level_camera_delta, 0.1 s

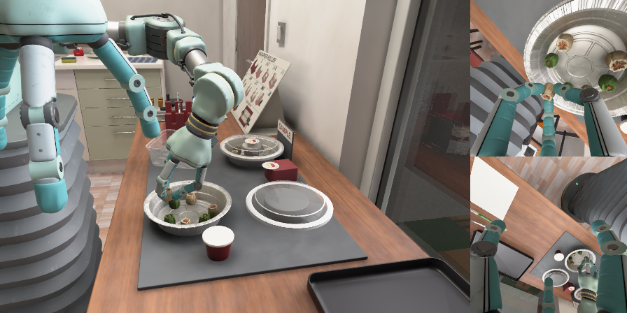R -144 112 266, 0 100 0, -29 0 96, 142, tips 0 -82 147, 71 41 147, -71 41 147. L -135 350 599, -45 89 -2, 89 45 3, 18, tips 0 17 146, 14 -8 146, -15 -8 146. Base. Camera 425, 1 41 91, 100 -2 0

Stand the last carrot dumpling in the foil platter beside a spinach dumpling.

R500500500 L495531501500500500485t500498499i498501499m503501499 B500500500
